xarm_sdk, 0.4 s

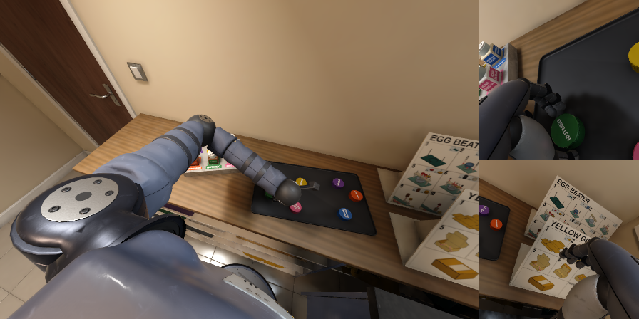R 379 -381 370, 0 0 -100, 100 0 0, 96, tips 15 -12 123, 21 106 124, 4 106 125, -13 107 122, -28 104 102. L 457 109 32, 0 0 -100, -73 -69 0, 54, tips 14 -12 125, 24 -81 125, 7 -81 125, -10 -40 66, -21 -39 60. Base. Head 34 50. Camera 114 42 635, 53 35 -77, 55 -83 0
right.set_servo_cartesian([379.1, -380.9, 369.5, -180.0, 0.0, 90.0])
right.set_gripper_position(850)
right.move_thumb(14.9, -12.0, 123.1)
right.move_index(21.1, 105.6, 124.2)
right.move_middle(4.0, 106.3, 125.3)
right.move_ring(-12.5, 106.7, 121.6)
right.move_little(-28.2, 104.4, 102.2)
left.set_servo_cartesian([456.5, 108.8, 31.8, 180.0, -0.2, -46.7])
left.set_gripper_position(482)
left.move_thumb(14.5, -11.8, 124.5)
left.move_index(24.2, -81.3, 125.4)
left.move_middle(6.5, -81.1, 125.1)
left.move_ring(-10.0, -40.3, 66.1)
left.move_little(-21.5, -39.2, 59.7)
base.move(0.0, 0.0, 0.0)
head.move(33.5, 50.4)

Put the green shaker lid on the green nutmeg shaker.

right.set_servo_cartesian([378.8, -380.7, 369.6, -180.0, 0.0, 90.0])
left.set_servo_cartesian([456.6, 108.6, 23.7, 180.0, -0.2, -46.7])
left.move_thumb(14.5, -11.9, 124.5)
left.move_index(24.2, -81.5, 125.4)
left.move_middle(6.5, -81.2, 125.1)
left.move_ring(-10.1, -40.4, 65.5)
left.move_little(-21.2, -39.2, 59.7)
